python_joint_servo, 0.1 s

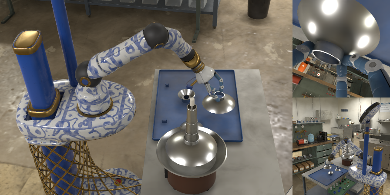R joints 7 52 45 109 -107 50 26, 604 179 887, 61 -11 -79, 16 99 -1, 33, tips 0 -57 146, 7 5 145, -6 4 145. Torso joints 559. Base. Camera 480 -1330 2123, -11 76 -64, 99 9 -6
arm.servo_j([0.115, 0.909, 0.782, 1.896, -1.862, 0.867, 0.462])
arm.gripper.move(0.033)
arm.move_thumb(0.000, -0.057, 0.146)
arm.move_index(0.007, 0.005, 0.145)
arm.move_middle(-0.006, 0.004, 0.145)
torso.move(0.559)
base.move(0.000, 0.000, 0.000)

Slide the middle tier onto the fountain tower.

arm.servo_j([0.114, 0.903, 0.784, 1.896, -1.850, 0.869, 0.453])
arm.gripper.move(0.018)
arm.move_thumb(0.000, -0.046, 0.146)
arm.move_index(0.003, -0.001, 0.142)
arm.move_middle(-0.002, -0.002, 0.141)
